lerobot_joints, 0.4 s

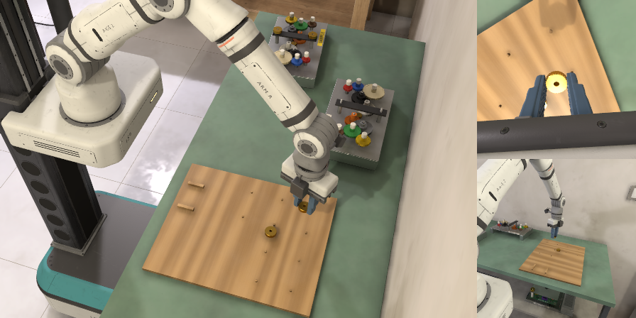R joints 12 43 91 0 46 -80, 640 -122 931, 0 0 -100, 93 -37 0, 24. Torso joints 545. Base. Camera 714 -822 1893, -20 62 -76, 95 31 0
{"j1.pos": 12.0, "j2.pos": 42.6, "j3.pos": 91.2, "j4.pos": 0.3, "j5.pos": 46.1, "j6.pos": -80.4, "grip.pos": 22, "t1.pos": 544.6, "forward.pos": 0.0, "left.pos": 0.0, "turn_left.pos": 0.0}

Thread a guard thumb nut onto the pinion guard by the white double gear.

{"j1.pos": 2.2, "j2.pos": 43.2, "j3.pos": 85.4, "j4.pos": 0.5, "j5.pos": 51.4, "j6.pos": -88.0, "grip.pos": 0, "t1.pos": 544.6, "forward.pos": 0.0, "left.pos": 0.0, "turn_left.pos": 0.0}
